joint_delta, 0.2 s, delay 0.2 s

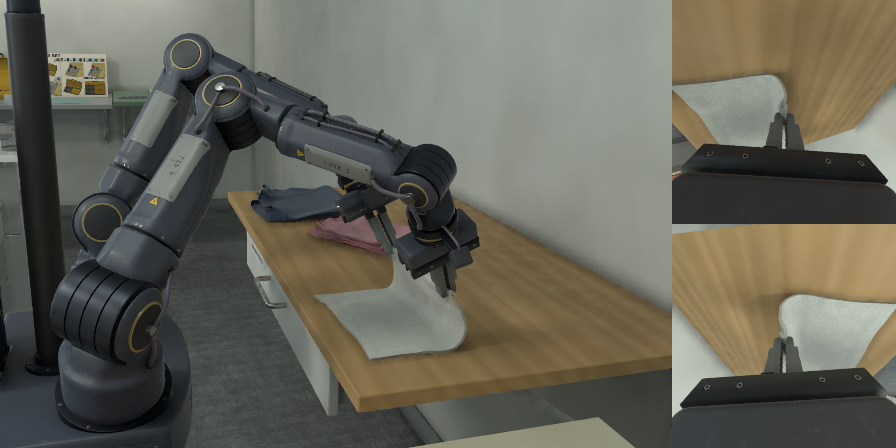R joints -50 60 -94 93 76 78 36, 555 -183 967, 37 34 -86, -92 0 -40, 4. L joints -9 31 17 92 -24 39 120, 547 22 966, 37 -34 -86, 92 0 39, 4. Torso joints 435. Base. Camera 84 -1078 1354, 30 91 -28, 95 -30 3

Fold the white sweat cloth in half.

R421477463649564434366499 L435427437646409357600498 T501 B500500500
